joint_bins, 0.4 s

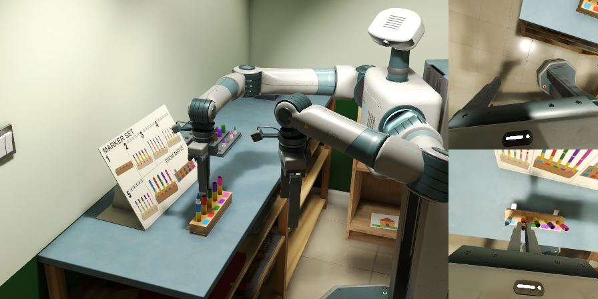R joints 93 3 -89 71 -88 92 -88, 657 77 938, 0 0 -100, -40 -92 0, 11. L joints 143 74 -123 117 110 -100 41, 445 453 1082, 0 0 -100, 0 -100 0, 128. Torso joints 651. Base. Camera 655 1699 1836, -3 -90 -43, -100 4 0

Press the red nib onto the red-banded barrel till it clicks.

126 128 127 128 126 126 128 0 128 128 128 128 128 128 128 255 128 128 128 128
